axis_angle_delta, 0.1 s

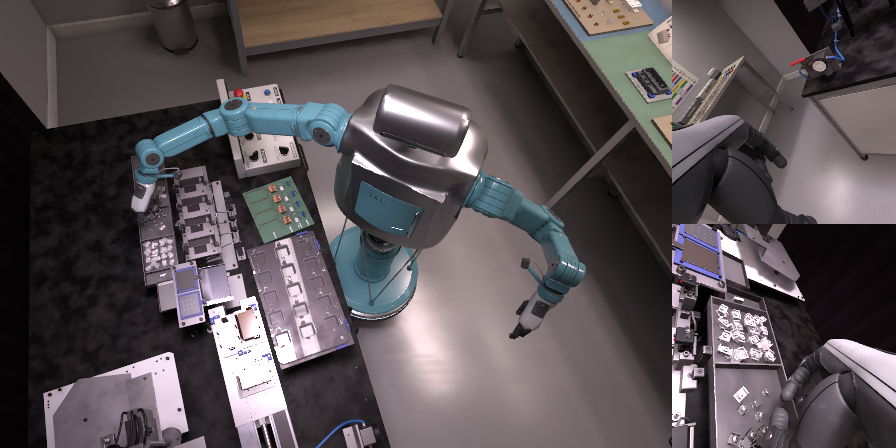R 438 -672 336, -1 1 -100, 100 -2 -1, 3, tips 18 34 107, 18 60 108, 6 44 74. L 265 465 424, 0 0 -100, -100 -1 0, 39, tips 15 -10 124, 15 -84 125, 6 -44 74. Base. Camera 798 84 1634, -42 -15 -89, -45 89 6

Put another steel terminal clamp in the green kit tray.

right position: 0.0 0.4 -0.5; rotation: -0.52 -0.82 0.23 0.3; gripper: 0.3; thumb: 0.0 0.0 0.0; index: 0.0 0.0 0.0; middle: 0.0 0.0 0.0
left position: 0.0 0.0 0.0; rotation: 0.27 0.95 -0.13 0.1; gripper: 3.9; thumb: -0.1 0.1 0.0; index: 0.0 0.1 0.0; middle: 0.0 0.0 0.0
base: 0.0 0.0 0.0
